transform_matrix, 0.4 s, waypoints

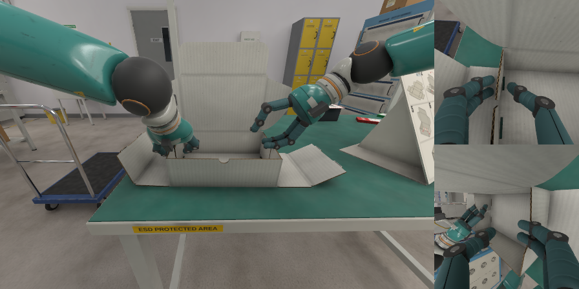R 554 -111 96, 9 75 -66, 10 -66 -74, 36, tips 0 -27 145, 12 27 147, -12 25 146. L 574 94 44, 67 -1 -74, -1 -100 1, 21, tips 0 9 146, 12 -28 147, -12 -29 147. Base. Head 0 26. Camera 196 0 241, 90 0 -43, 0 -100 0
right matrix: 0.991 0.102 0.091 0.554 -0.001 -0.663 0.749 -0.111 0.136 -0.742 -0.656 0.096; gripper: 0.036; thumb: 0.000 -0.027 0.145; index: 0.012 0.027 0.147; middle: -0.012 0.025 0.146
left matrix: 0.744 -0.011 0.668 0.574 -0.005 -1.000 -0.012 0.094 0.668 0.005 -0.744 0.044; gripper: 0.021; thumb: 0.000 0.009 0.146; index: 0.012 -0.028 0.147; middle: -0.012 -0.029 0.147
base: 0.000 0.000 0.000
head: -0.001 0.450

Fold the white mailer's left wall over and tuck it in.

right matrix: 0.992 0.092 0.082 0.553 0.000 -0.666 0.746 -0.111 0.123 -0.740 -0.661 0.087; gripper: 0.054; index: 0.012 0.051 0.148; middle: -0.012 0.036 0.148
left matrix: 0.746 -0.011 0.665 0.577 -0.005 -1.000 -0.011 0.100 0.665 0.005 -0.746 0.043; gripper: 0.011; thumb: 0.000 0.005 0.146; index: 0.012 -0.022 0.146; middle: -0.012 -0.024 0.146
